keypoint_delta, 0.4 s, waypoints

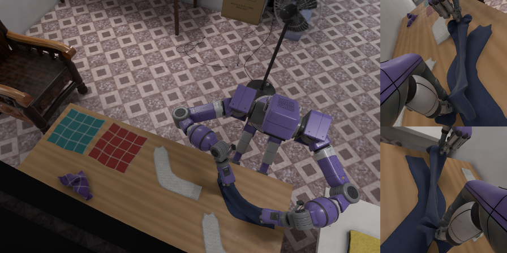R 209 1274 437, 0 100 1, 39 1 -92, 0, tips 15 38 125, 17 51 125, 7 45 63, -10 43 55. L 380 1275 254, 0 100 0, 96 0 -29, 0, tips 15 -37 125, 17 -52 126, 6 -45 62, -10 -43 56. Base. Camera 2184, 1 86 52, 100 -1 0

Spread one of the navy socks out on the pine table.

R506545507500500499499500499t504529486i506471484m500500501r500500500 L505545504t503474490i505524489m500500500r500501500 B500500500
